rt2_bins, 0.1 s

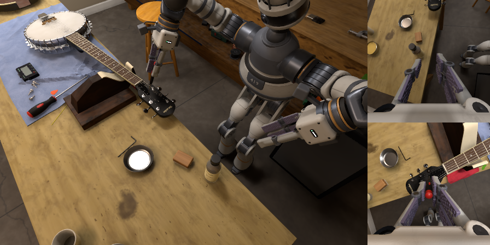R 495 -157 178, 41 -4 -91, -32 -94 -11, 13. L 443 266 222, 25 -50 -83, -96 -21 -17, 35. Camera 780 350 670, -37 -45 -81, -77 63 0

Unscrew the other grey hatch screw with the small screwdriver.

0 131 128 129 119 138 157 255 128 128 128 128 128 128 181
